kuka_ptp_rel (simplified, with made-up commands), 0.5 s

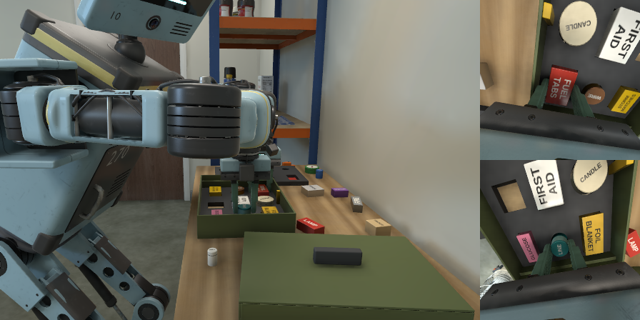R joints 123 23 -96 115 89 -84 -11, 414 -50 48, 0 0 -100, 98 21 0, 31. L joints 123 40 -100 119 87 -82 1, 438 156 30, 0 1 -100, -98 -21 0, 43. Torso joints 349. Base. Camera 491 -792 341, -11 97 -23, 99 12 1

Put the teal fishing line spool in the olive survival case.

R: PTP_REL {A1 -0.89, A2 -0.42, A3 -0.55, A4 -0.32, A5 -1.10, A6 0.50, A7 0.20}
R: GRIP(29.0)
L: PTP_REL {A1 0.92, A2 0.18, A3 0.96, A4 0.26, A5 1.33, A6 -1.01, A7 -0.09}
L: GRIP(47.3)
